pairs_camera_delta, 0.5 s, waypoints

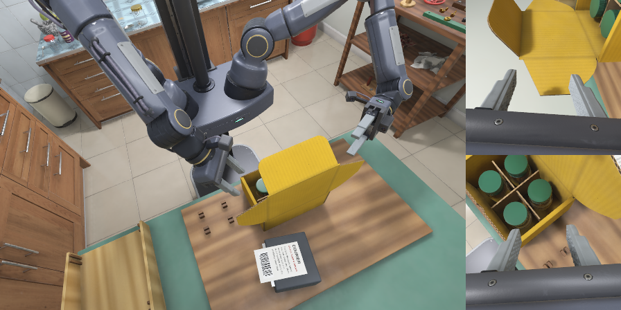R 11 66 591, 61 54 57, -21 81 -55, 55. L 315 -31 595, -66 69 -29, 24 56 79, 65. Base. Camera 719, -12 -57 -82

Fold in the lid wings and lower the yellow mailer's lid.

R: position x=-40 y=+39 z=-72 rotation rx=-3.4 ry=-19.2 rz=-24.4 | L: position x=+44 y=+0 z=+1 rotation rx=+33.6 ry=-15.1 rz=-2.5 | base forward=+0 left=+0 turn_left=+0.0
